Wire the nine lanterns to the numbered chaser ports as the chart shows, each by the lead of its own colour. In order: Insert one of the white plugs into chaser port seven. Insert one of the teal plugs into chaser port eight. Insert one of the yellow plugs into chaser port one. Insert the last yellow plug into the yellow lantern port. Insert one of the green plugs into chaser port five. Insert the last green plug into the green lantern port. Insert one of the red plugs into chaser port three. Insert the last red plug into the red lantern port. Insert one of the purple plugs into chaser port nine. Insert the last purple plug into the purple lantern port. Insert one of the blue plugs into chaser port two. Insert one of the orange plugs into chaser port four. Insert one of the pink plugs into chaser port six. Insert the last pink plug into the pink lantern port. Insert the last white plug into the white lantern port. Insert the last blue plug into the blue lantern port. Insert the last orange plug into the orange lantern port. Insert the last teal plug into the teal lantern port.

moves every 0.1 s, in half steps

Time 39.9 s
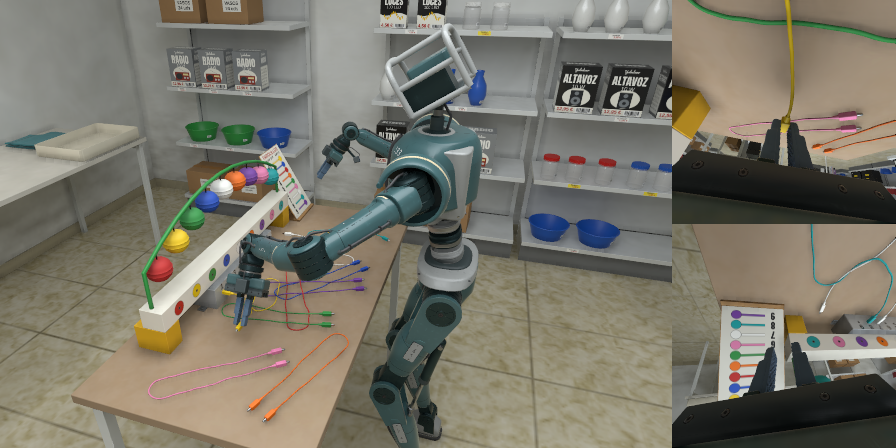C528 R480677688443582496507500400022e579666690 L433711501479582447593500463011e485641473

L481462521500580500500
L482466523500580500500
L483468525500578500500
L483470525500578500500
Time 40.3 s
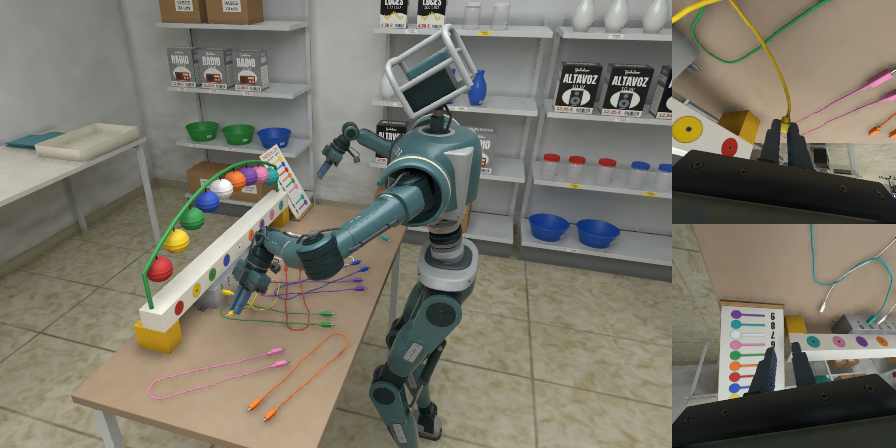C528 R480677688443582496507500400022e579666690 L429704506453582468557500418011e491634463

L483470526500578500500
L480468530500580500500
L479468532500578500500
L471472535500572500500e516478484
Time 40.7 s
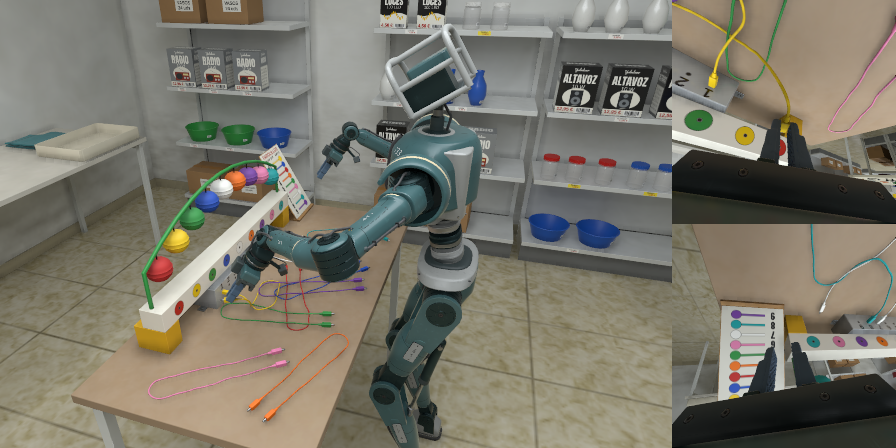C528 R480677688443582496507500400022e579666690 L426698511443582495510500400011e499630455

L464478537498562501500
L453492536498542501500
L447510532500522500500
L449520525
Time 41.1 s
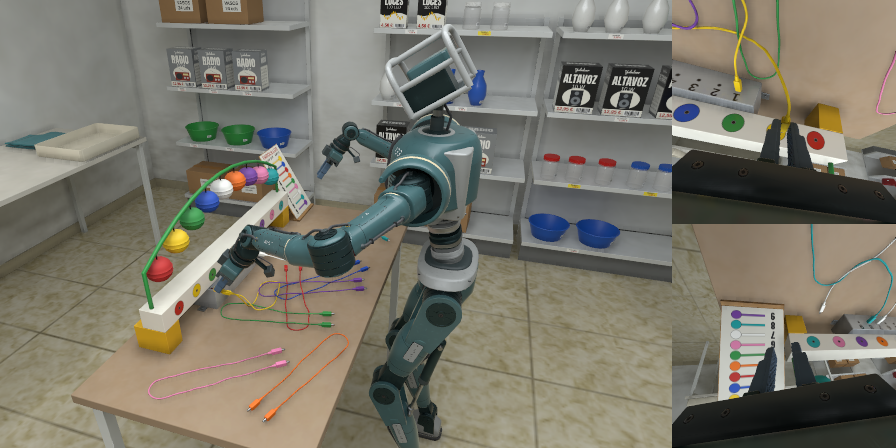C528 R480677688443582496507500400022e579666690 L416695520445582517471500404011e495629458

L461524517500502500500
L475518508
L486510502
hold
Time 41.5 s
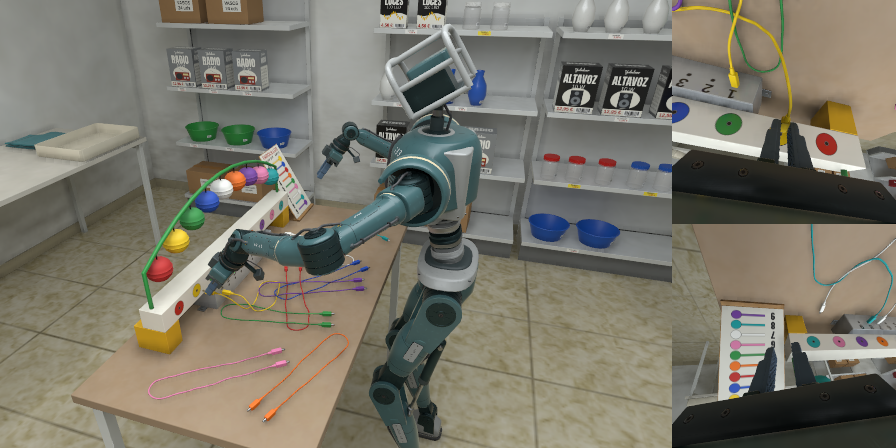C528 R480677688443582496507500400022e579666690 L410699522445582517470500405011e491631463

L498500501
hold
hold
L491504505
L482506508500502500500
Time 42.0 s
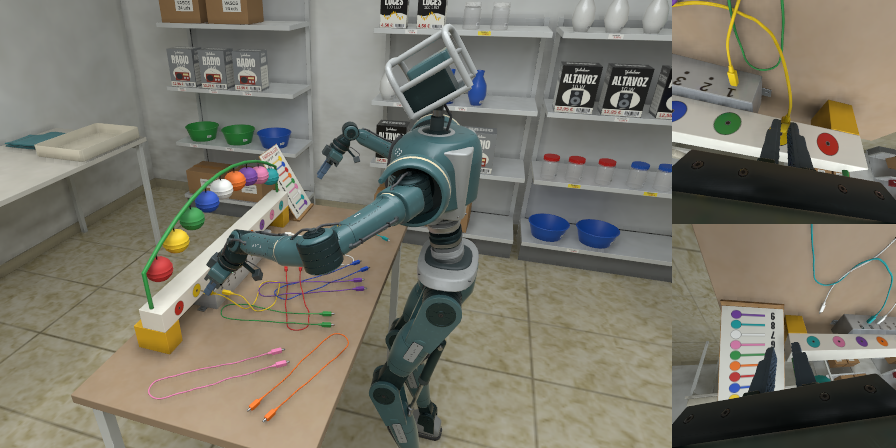C528 R480677688443582496507500400022e579666690 L408700523445582517470500405011e490631464

L478504509
L480502504
L483500506
L483500506
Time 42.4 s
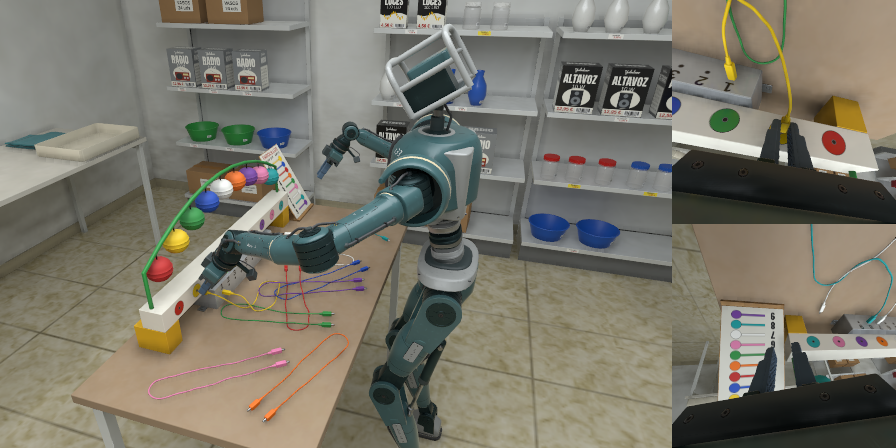C528 R480677688443582496507500400022e579666690 L404700524446582517469500405011e487632466

L479500507
L477500507
L479500507
hold
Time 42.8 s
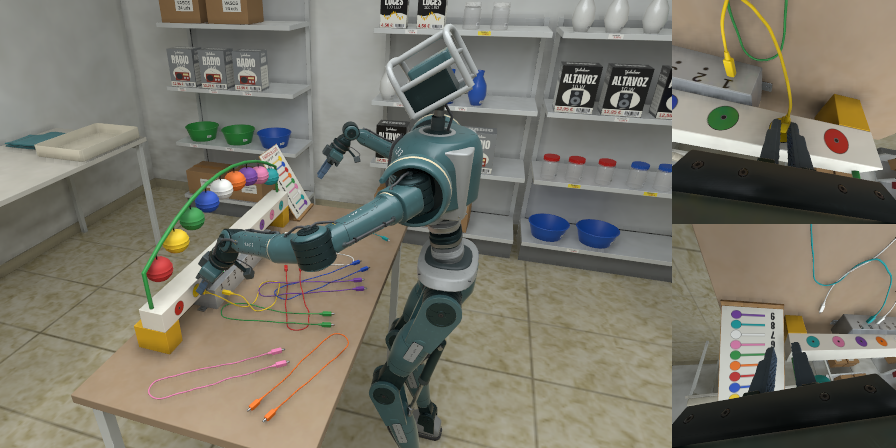C528 R480676688443582496507500400022e579666690 L403700524447583517469500405011e486632468

L492500502
L501500502
L503500501
R501500502
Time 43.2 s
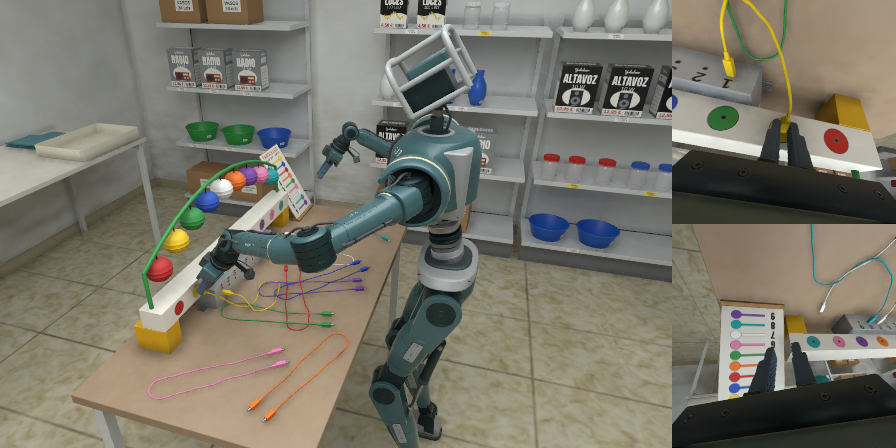C528 R480677688443582496507500400022e579666690 L403700524445582517469500405011e486632467

hold
hold
L501500502500500500514
L501500502500500500511
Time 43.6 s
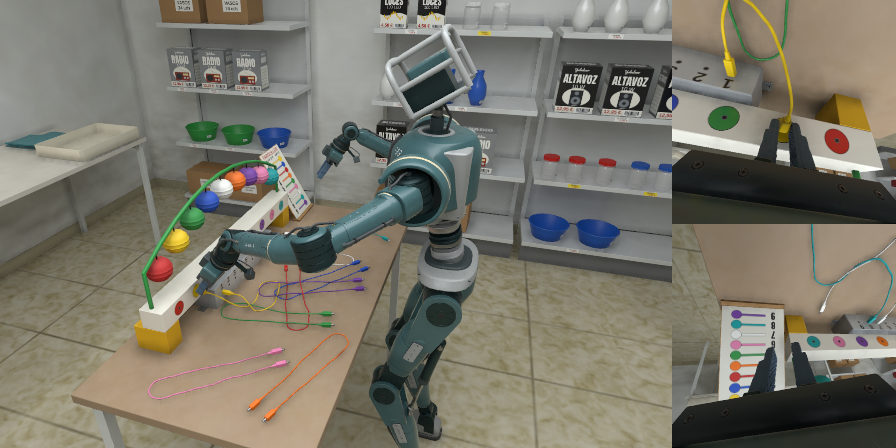C528 R480677688443582496507500400022e579666690 L403700524445582517469500405020e486632468

hold
hold
L503498497
L511488494e507486489
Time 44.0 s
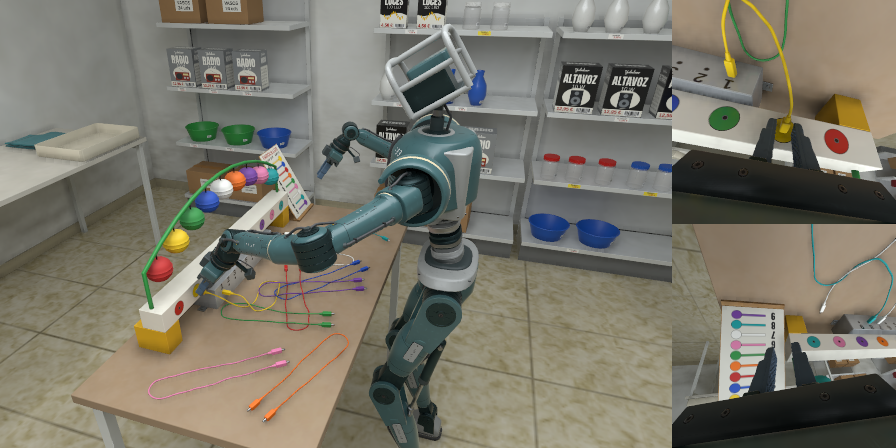C528 R480677688443582496507500400022e579666690 L404700524445582517469500405022e487632467

L523472493500502500500
L541456491500508500500
L561448489500518500500
L575458492500538500500
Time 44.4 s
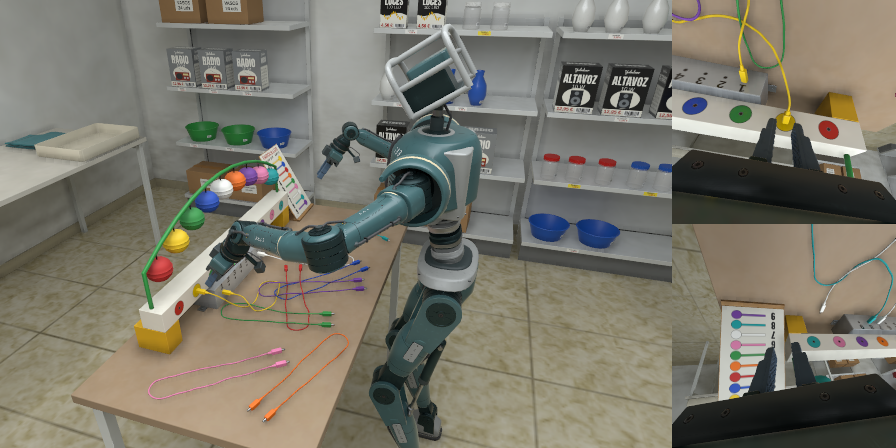C528 R480677688443582496507500400022e579666690 L414691522447582522461499408022e493628460

L582478501500558500500
L582498507500572500500
L581514512499580498500
L578522513499582498500
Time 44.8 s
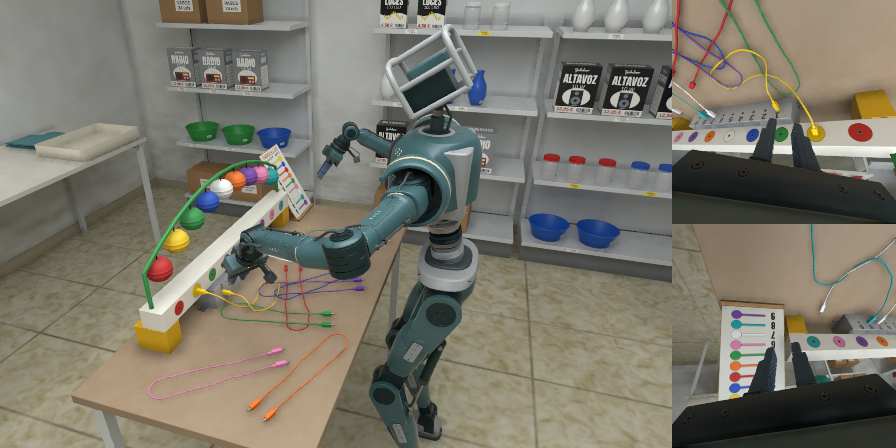C528 R480677688443582496507500400022e579666690 L431691524465582545420500440022e504626452

L572524515502582499500
L571524513502582499500
L569522511500582500500
L569520511500582500500
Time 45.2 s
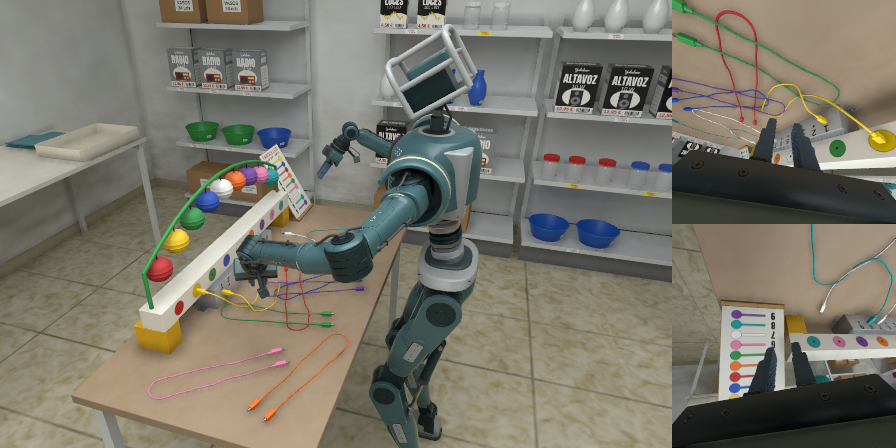C528 R480677688443582496507500400022e579666690 L446695526497582557400500494022e505627451

L568522510500582500500e476506516
L568524508500582500500e468508523
L566522508500582500500e464506526
L567522506500582500500e465512528
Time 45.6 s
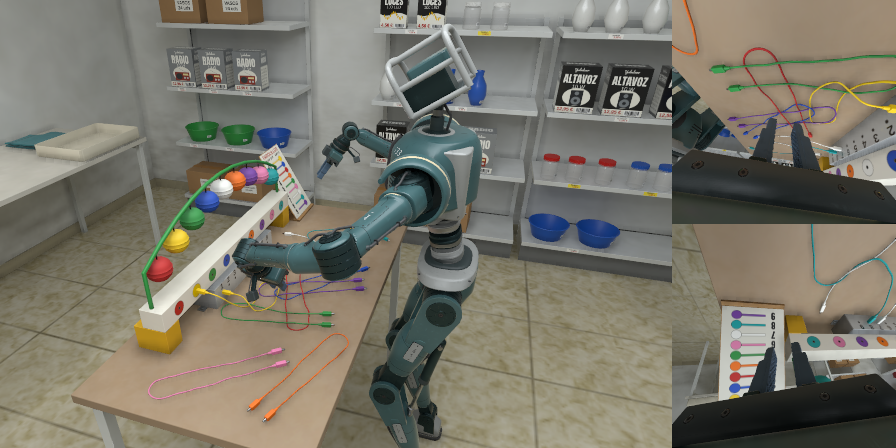C528 R480677688443582496507500400022e579666690 L460700528530582549414500551022e499629455

L569522505500582500500
L573526504498580501500
L573526506498580501500
L575526505500578500500
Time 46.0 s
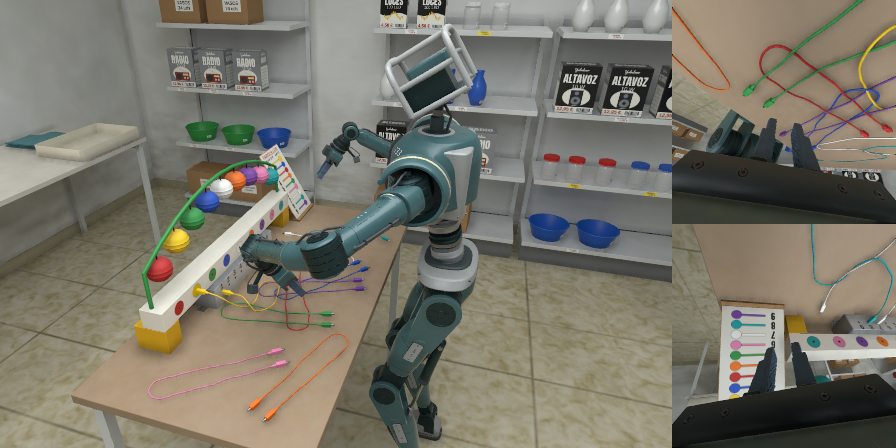C528 R480677688443582496507500400022e579666690 L475705529552582524457500590022e493632461

L577526505500574500500
L573524506500560500500e480510523
L561522506500542500500e483506520
L542516505500524500500
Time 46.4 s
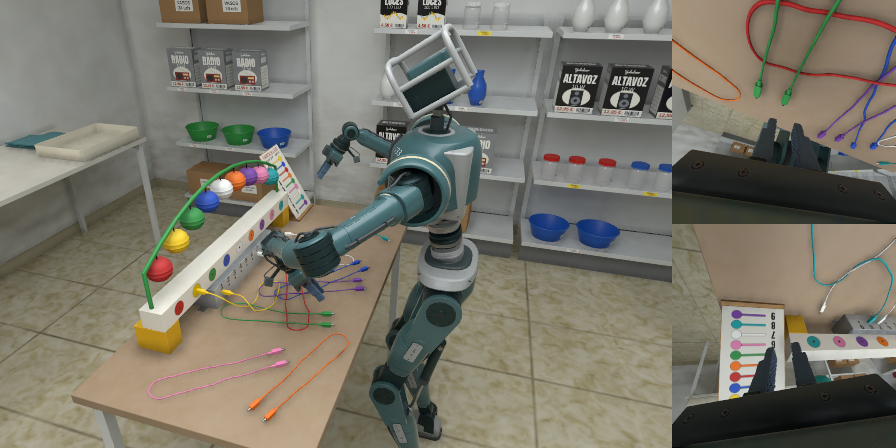C528 R480677688443582496507500400022e579666690 L490710530558582503496500600022e488635466

L524510503
L511504501500502500500
hold
hold
hold
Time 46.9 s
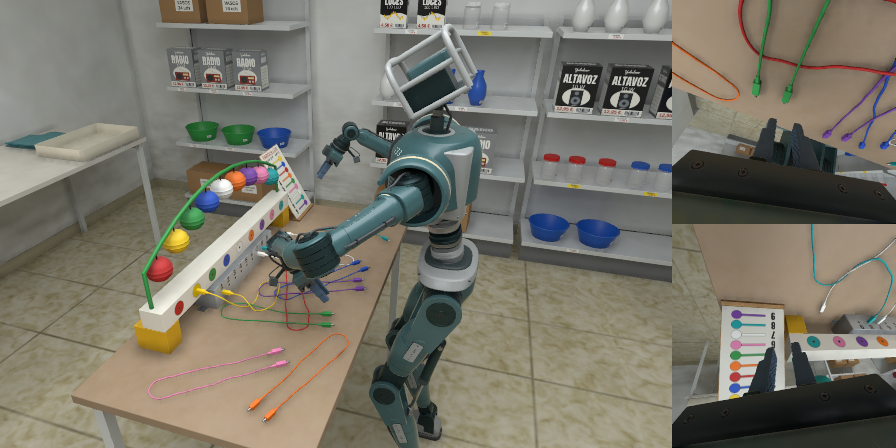C528 R480677688443582496507500400022e579666690 L492711530557582501498500600022e488635467

L502520499500502500500
L504542499500504500500
L504558499500504500500
L499558498500504500500
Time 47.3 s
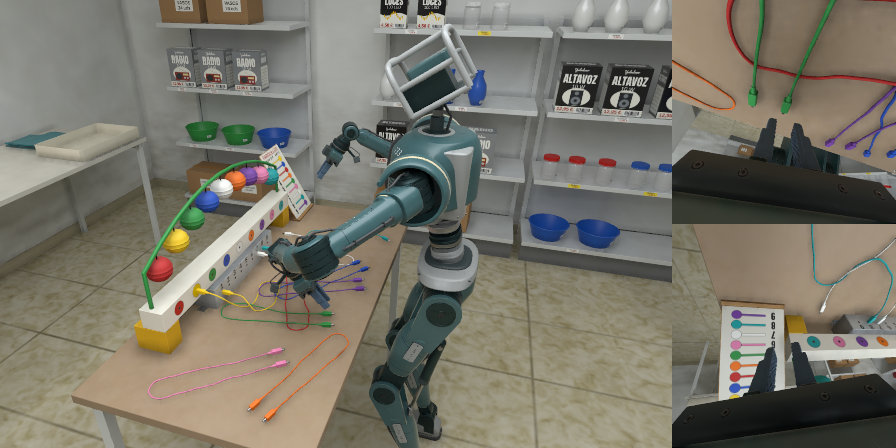C528 R480677688443582496507500400022e579666690 L492716530558582500500500600022e487639469

L500544500
L500526500501502502478
L500512500
hold
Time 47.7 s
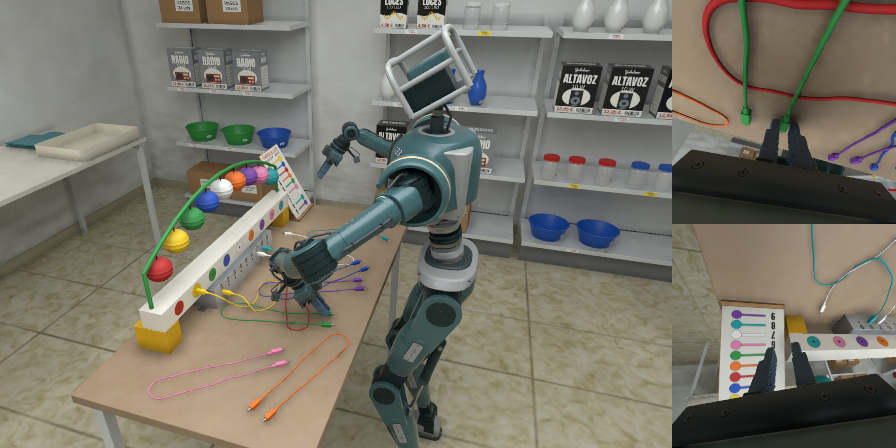C528 R480677688443582496507500400022e579666690 L492724530557582499502500600012e486642471

hold
L500498500500498500500
L497488503
L494474506500496500500
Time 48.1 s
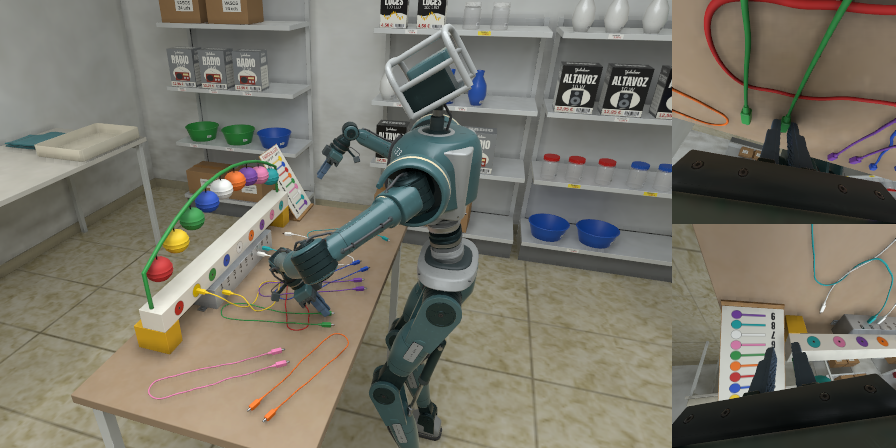C528 R480677688443582496507500400022e579666690 L492724530557582500501500600011e486641470

L487456513500484500500
L481444521500468500500
L473448534500448500500e510476480
L465460543499434498500e511480482
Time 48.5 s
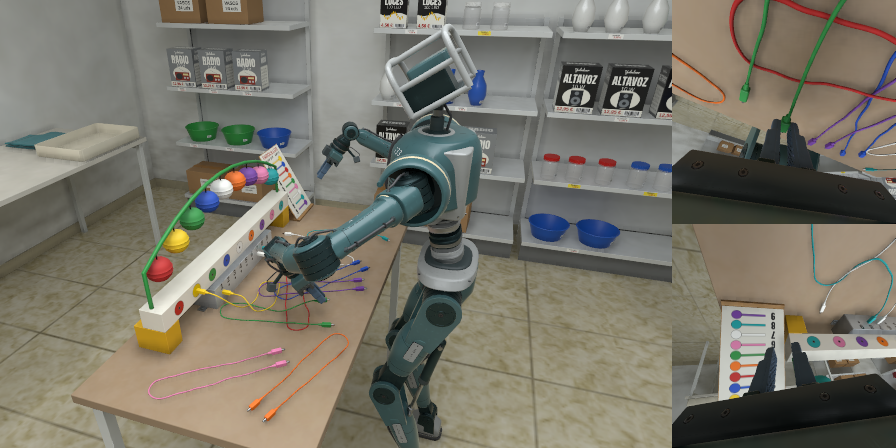C528 R480677688443582496507500400022e579666690 L489715533556582509485500599011e488637467

L460476546501428497500e515488481
L458484547502426499500e517492480
L460492546500424500500
L460494545501424502500
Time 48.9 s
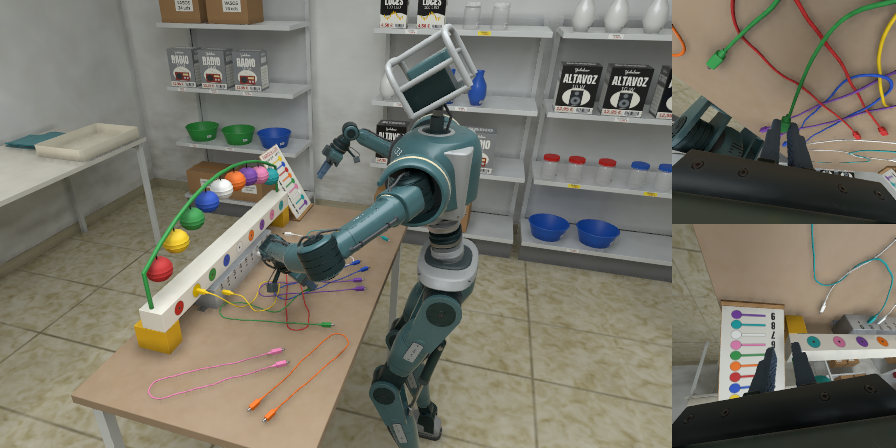C528 R480677688443582496507500400022e579666690 L480710544542582539432500573011e491635463

L459496543501422502500
L459496543500422500500
L460496540502422499500
L462498538502424499500e498492501
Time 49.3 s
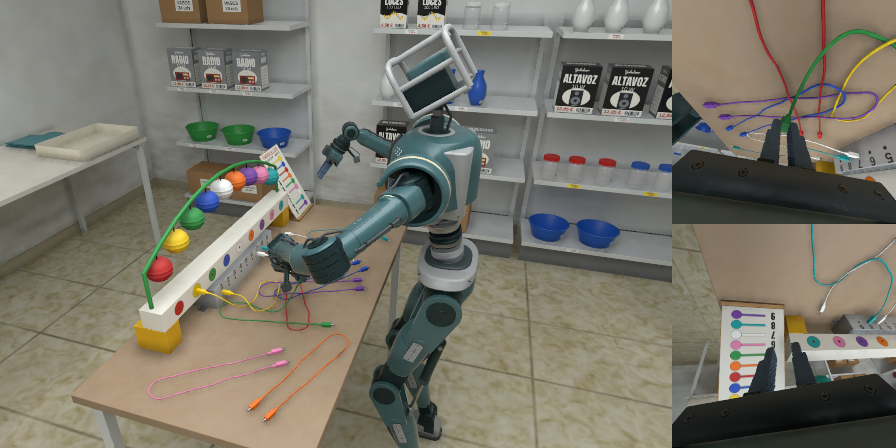C528 R480677688443582496507500400022e579666690 L471709553515582555403500526011e494635461

L463498535500428500500e494500506
L465496534500432500500e495520510
L465498534500430500500e500546513
L461496536500426500500e497562524
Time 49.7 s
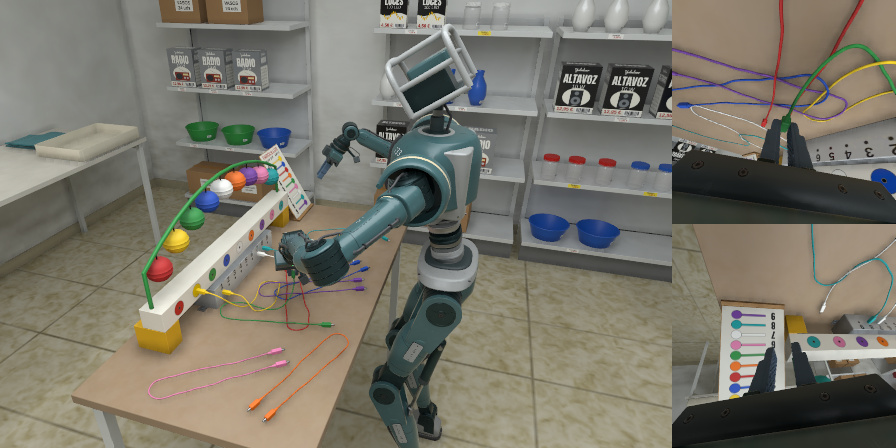C528 R480677688443582496507500400022e579666690 L465709560490582556402500482011e493639463

L457496537500424500500
L455494538501422502500
L453494538501422502500
L452496541503422501500
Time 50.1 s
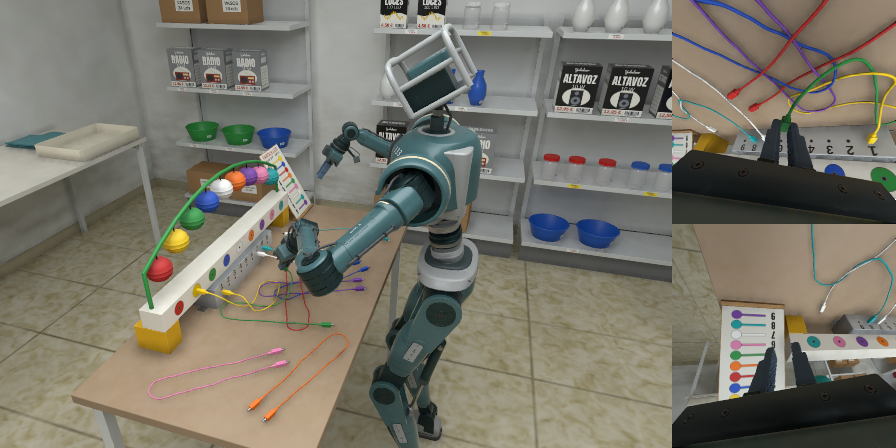C528 R480677688443582496507500400022e579666690 L455708569460582540430500429011e488651474

L446502542503428501500
L442510542500438500500
L442518535498458501500
L443524531500478500500e484512560
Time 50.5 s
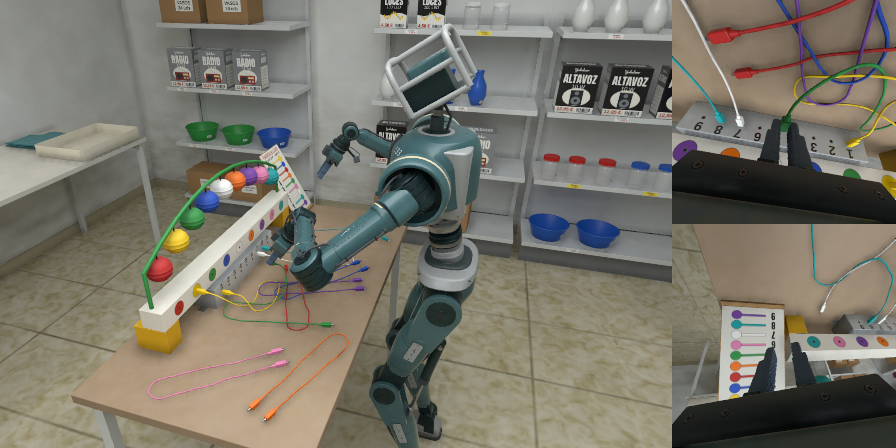C528 R480677688443582496507500400022e579666690 L445709576447582521464500407011e483661493

L449528523e488502540
L457526516
L471520509500500500500
L483510506
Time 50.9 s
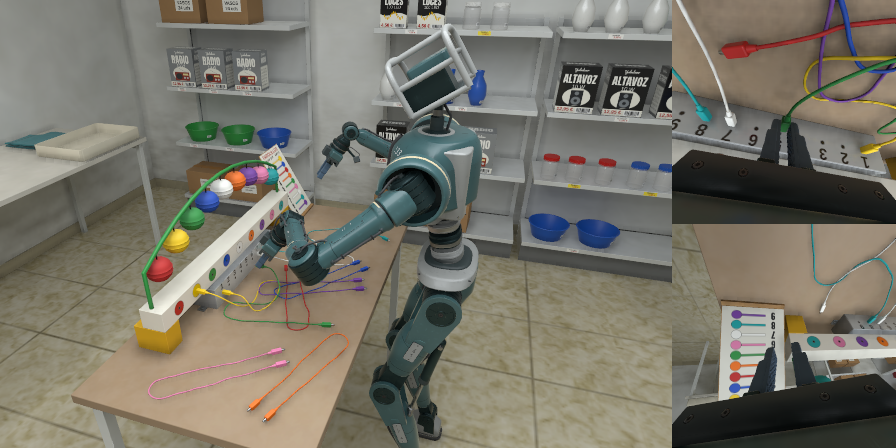C528 R480677688443582496507500400022e579666690 L434715581445582517470500405011e481662499

L490504503
hold
hold
hold
hold
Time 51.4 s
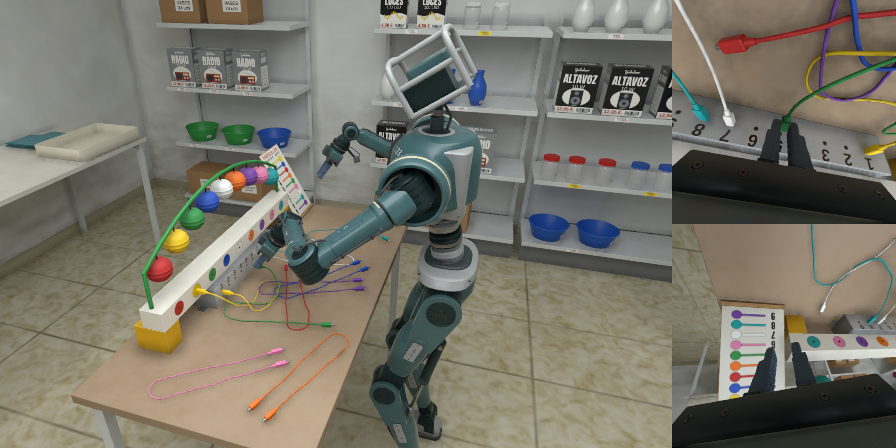C528 R480677688443582496507500400022e579666690 L433716581445582517470500405011e481662500

L490502503500502500500
L483504506
L481504506
L483502506
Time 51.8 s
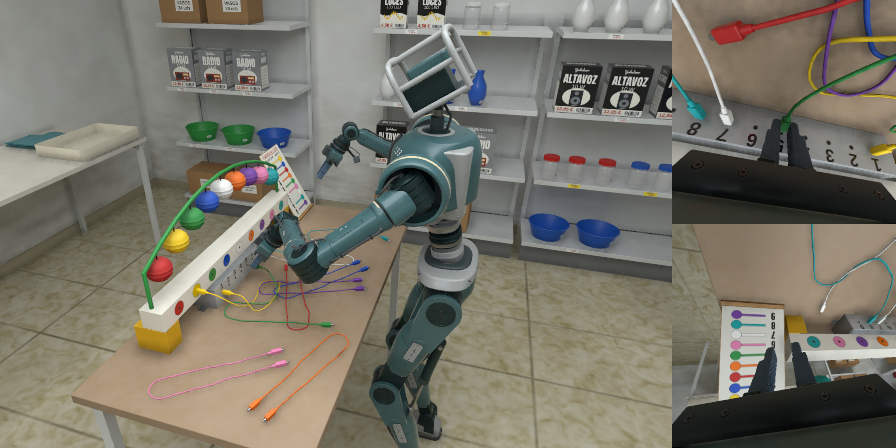C528 R480677688443582496507500400022e579666690 L430716582445582518469500405011e481662501

L483500506
L483498506
L481498506
L479498507
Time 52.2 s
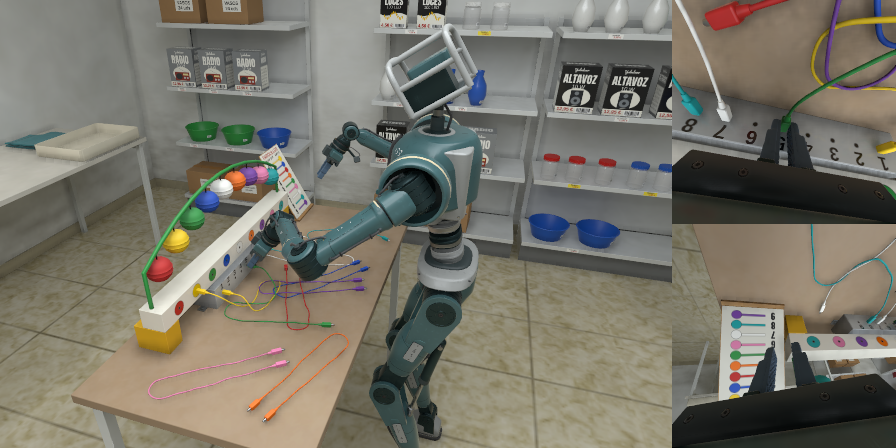C528 R480677688443582496507500400022e579666690 L427716583446583517469500405011e480661503

L479500507
L485500505
L496500501
L506500498
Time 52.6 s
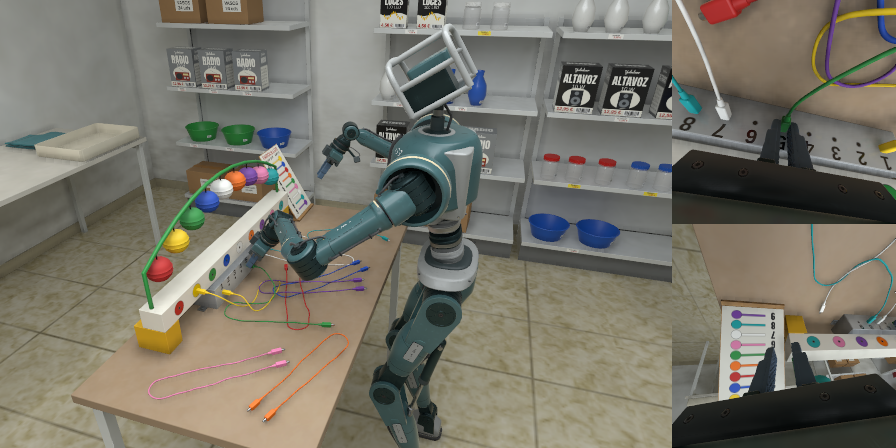C528 R480677688443582496507500400022e579666690 L426716584446582517469500405011e480661504

hold
L506498498
hold
hold
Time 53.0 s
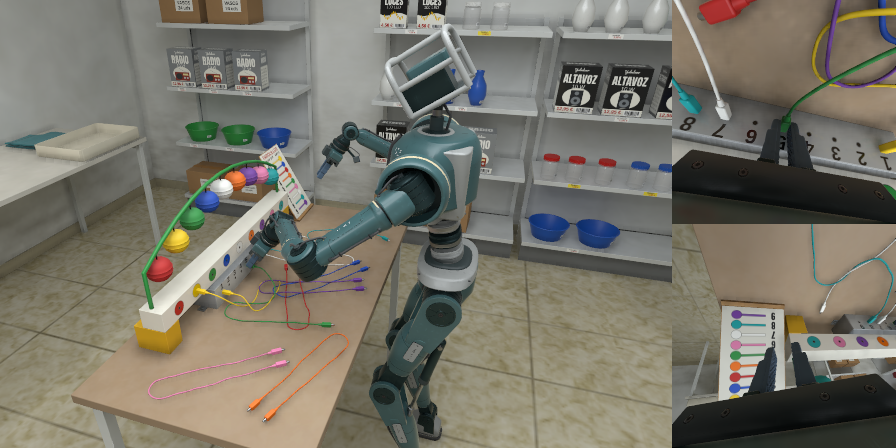C528 R480677688443582496507500400022e579666690 L426716584445582518469500405011e480662503

L494498502
L485498505
L483498506
hold
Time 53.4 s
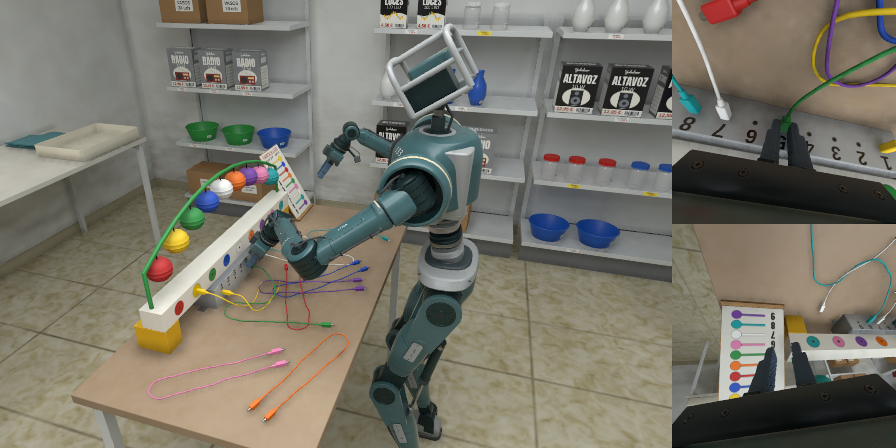C528 R480676688443582496507500400022e579666690 L426716584447583517469500405011e480661505

L490500503
L498500501
L500498500
L500498500
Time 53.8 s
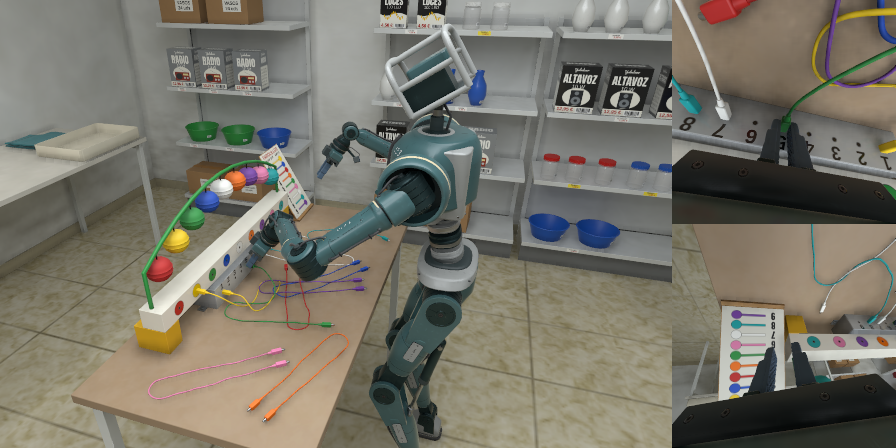C528 R480677688443582496507500400022e579666690 L426716584446582517469500405011e480662504

hold
hold
L500498500501500502514
L500498500501500502511
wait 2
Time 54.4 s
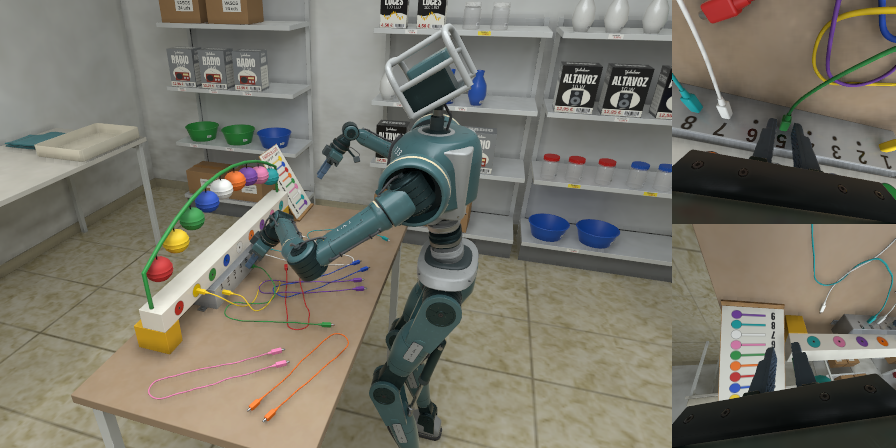C528 R480677688443582496507500400022e579666690 L426716584445582518469500405022e480662504

L506496498
L513484496
L528466489500504500500e496484474
L544450481500510500500e497476457
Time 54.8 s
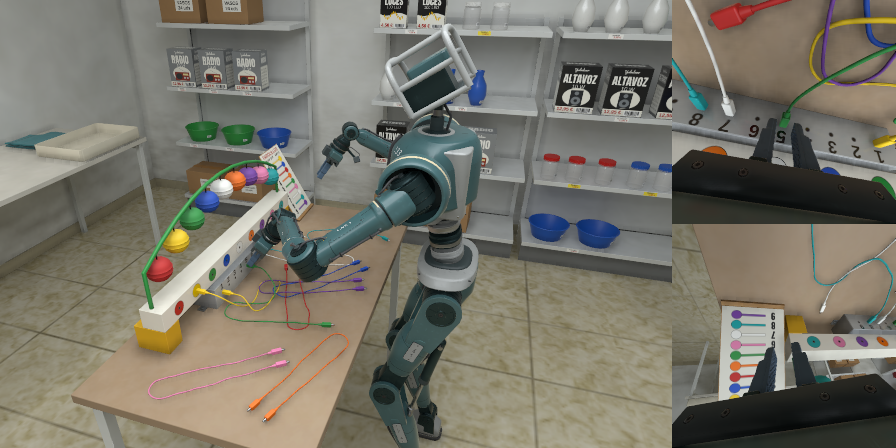C528 R480677688443582496507500400022e579666690 L429712583445582518468500405022e480660501

L556448471500524500500
L562456463499542498500
L559472456497558499500
L557488450498570501500
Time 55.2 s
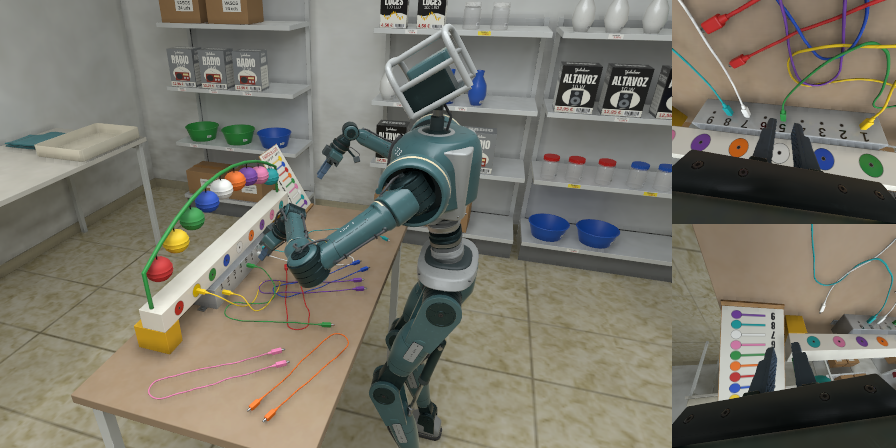C528 R480677688443582496507500400022e579666690 L440704577451582529449500414022e483654485

L555500449500576500500
L552508447499578498500
L547508451500578500500
L544508454500576500500e523448453
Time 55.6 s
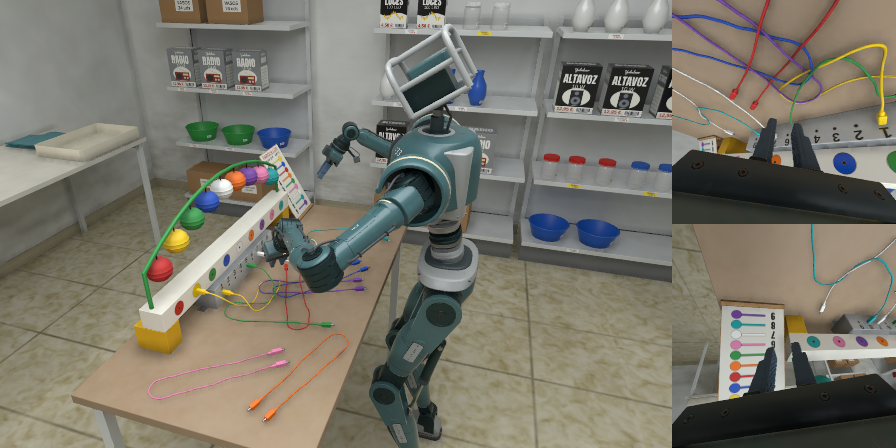C528 R480677688443582496507500400022e579666690 L453704564476582552409500459022e491644467

L542506455500572500500
L540506455499572498500
L544508454499576498500
L544508454502578499500
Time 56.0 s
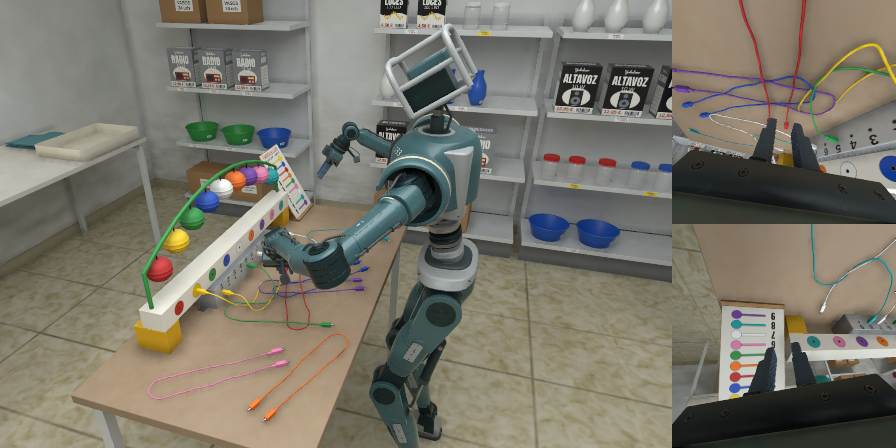C528 R480677688443582496507500400022e579666690 L461705555506582556401500511022e494638462

L545508450502578499500
L545508450500578500500
L545508450500578500500
L546508447500578500500
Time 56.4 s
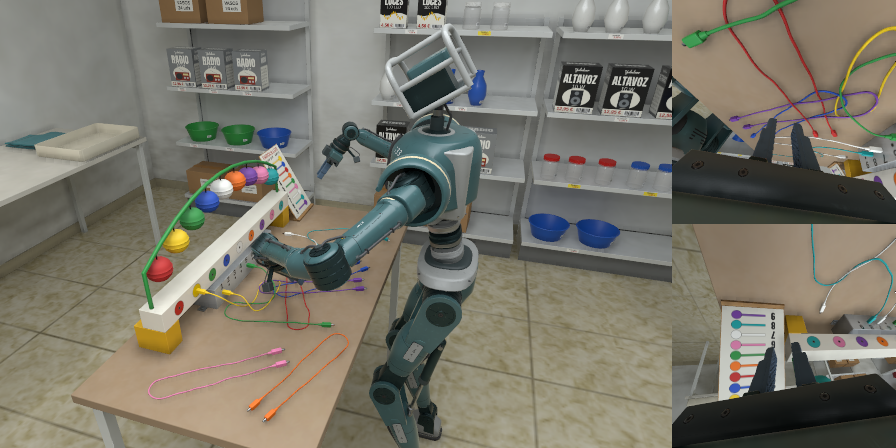C528 R480677688443582496507500400022e579666690 L471707544536582545422500562022e494639462

L547508443498578501500e489498510
L548508440498578501500e489496510
L547508438500576500500e494498506
L549510436500572500500e500498500
